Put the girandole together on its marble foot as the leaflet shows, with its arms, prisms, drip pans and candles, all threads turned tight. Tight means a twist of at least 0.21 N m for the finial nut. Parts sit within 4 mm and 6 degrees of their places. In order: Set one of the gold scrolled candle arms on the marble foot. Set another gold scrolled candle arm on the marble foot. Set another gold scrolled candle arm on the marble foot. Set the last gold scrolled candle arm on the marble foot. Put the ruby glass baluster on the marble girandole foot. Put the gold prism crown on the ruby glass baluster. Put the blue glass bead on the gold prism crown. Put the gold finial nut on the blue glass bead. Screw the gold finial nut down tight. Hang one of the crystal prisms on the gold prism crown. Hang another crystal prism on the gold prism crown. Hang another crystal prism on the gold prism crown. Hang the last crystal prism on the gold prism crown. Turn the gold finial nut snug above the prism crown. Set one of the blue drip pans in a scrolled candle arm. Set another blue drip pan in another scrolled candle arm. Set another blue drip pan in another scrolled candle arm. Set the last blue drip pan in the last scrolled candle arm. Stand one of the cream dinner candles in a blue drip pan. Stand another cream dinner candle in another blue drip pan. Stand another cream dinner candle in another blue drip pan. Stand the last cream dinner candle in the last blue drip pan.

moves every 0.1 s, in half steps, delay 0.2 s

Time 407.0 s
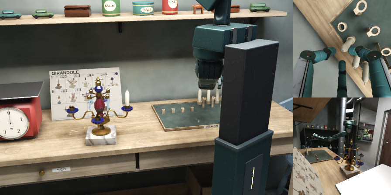C520 R614655739517593534419532452032t500475652i521512652m479512652e578621647

R501536504
R502546506499500498500
R502544506
R503536505
R502528503
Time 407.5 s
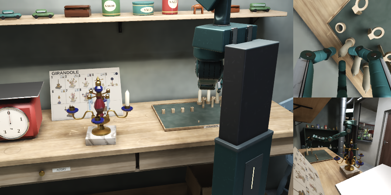C520 R614663740518593533419533452032t500475652i521512652m479512652e578621647

R501514502
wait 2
Rt500502500i498499500m502499500
Rt500504500i496498500m504498500
Rt500504500i496498500m504498500
Rt500504500i496498500m504497500
